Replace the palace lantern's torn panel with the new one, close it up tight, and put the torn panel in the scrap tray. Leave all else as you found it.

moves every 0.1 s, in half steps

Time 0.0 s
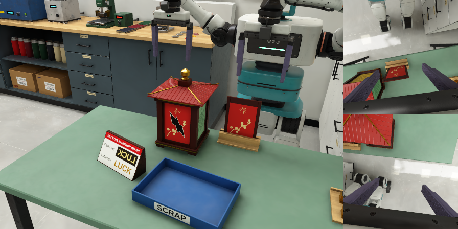C528 R500582528500600500410500544128e498524603 L572582474500600500590500457128e646527476

hold
R500496500 L500496500
R500486500e500486500 L500486500e500486500
R500474500e500472500 L500474500e500472500
R500462500e500462500 L500462500e500462500
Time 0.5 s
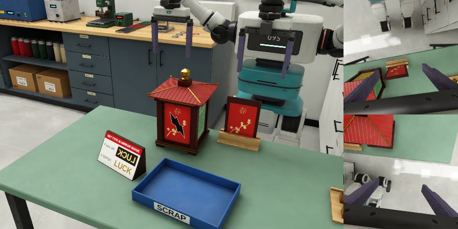C528 R500579528500600500410500544128e498521603 L572579474500600500590500457128e646523476

R500452500e502458499 L500452500e499458503
R500448500e502456499 L500448500e499456503
R500456500e500458500 L501456502e500458500
R500458500e500458500 L500458500e500458500
R500460500e500458500 L500458500e500458500
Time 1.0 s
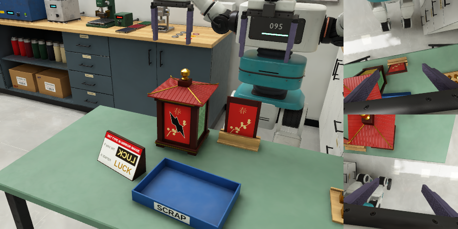C528 R500565528500600500410500544128e498509603 L572565474500600500590500457128e646512477

R500458500e500458500 L500458500e500458500
R500460500e500458500 L500460500e500460500
R500460500e500460500 L500462500e500460500
R500462500e500460500 L500464500e500460500
R500462500e500460500 L500462500e500460500
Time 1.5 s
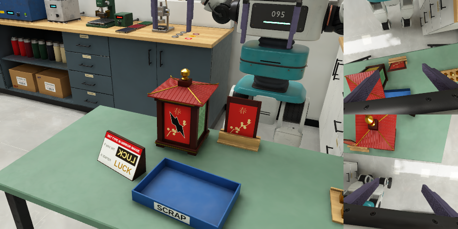C528 R500554528500600500410500544128e498498603 L572554474500600500590500457128e646501477

R500462500e500460500 L500460500e500460500
R500460500e500460500 L500460500e500460500
R500462500e498462501 L500464500e499462498
R500470500e496464501 L500472500e501464496
R500484500e496476501 L500484500e501476497
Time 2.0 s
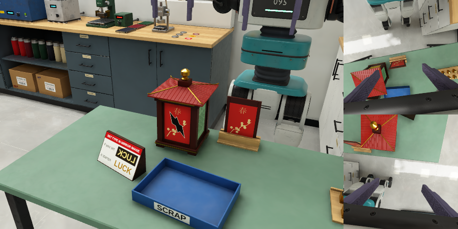C528 R500545528500600500410500544128e498487603 L572545474500600500590500456128e646490476

R500496500 L500494500
hold
hold
hold
hold
B503500499
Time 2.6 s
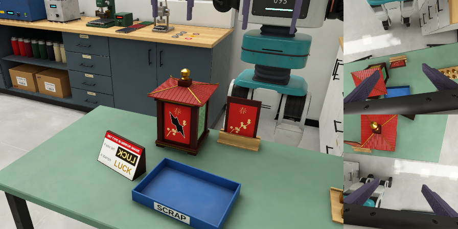C528 R500544528500600500410500544128e498486603 L572544474500600500590500456128e646489476

B512500494
B526500487
B540499480
B551499475
B558499471
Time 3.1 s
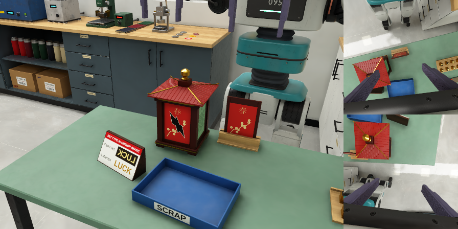C528 R488544519500600500413500550128e492486595 L557544460500600500587500451128e634489461

R498500501 L497500499 B560498470
B558498471
B552499474
B542499479
B530499485
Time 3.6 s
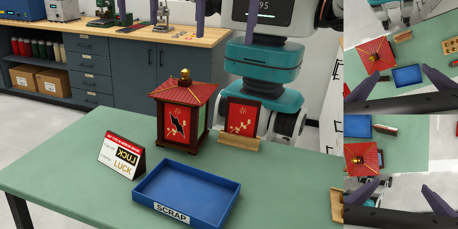C528 R469544507500600500418500558128e481486582 L532545442500600500582500442128e607489434

R505498503 B516500492
L503498503
L505498503
R503498501
hold
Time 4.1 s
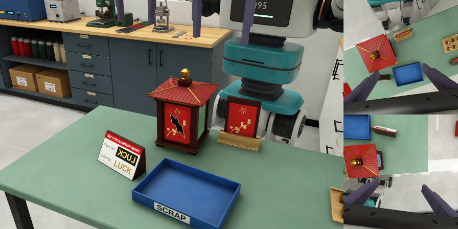C528 R469544507500600500419500558128e479486581 L531544441500600500581500442128e604489430

hold
hold
hold
hold
hold
R501502497501514497497 L493508511500500500486
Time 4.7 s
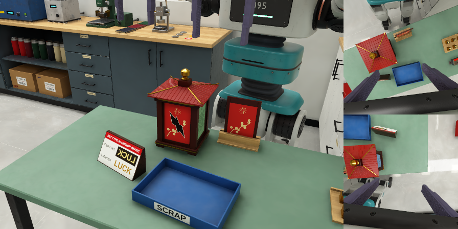C528 R468544507500600500420500559128e479486580 L530545441500600500581500442128e604489430

R504506494501530496492 L485518524500500500460
R505510490501548491500 L473530540500500500460
R506512487502564487486 L464538552500500500460
R508514485502570487500 L461544561500500500460
R509514482502572487494 L460546564500500500460
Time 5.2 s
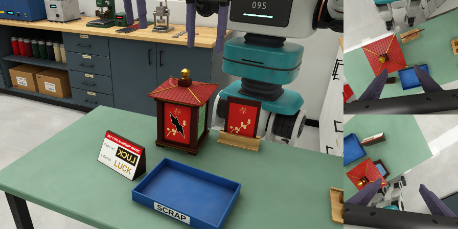C528 R470547503510599500461504592108e480483577 L521554454500600500581500442069e595491434

R510514484504574486500 L461544561500500500466
R509514482506576487494 L465538554e459510530
R509514482508576487500 L471530541e470506524
R510512484510574486494e498498486 L481520527
R510512484514574485500e493504484 L492510513
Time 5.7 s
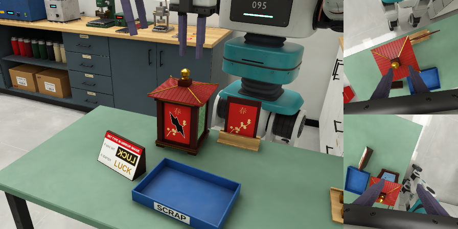C528 R473551499521598497531496595096e482481573 L514562465501600500581499442046e585494441

R507514483516572484495e486510483
R507514483518570484500e487508481 L500500500
R510514484519570481494e484512484
R510512486522570482500e488510483
R510512486522568482495e485514486
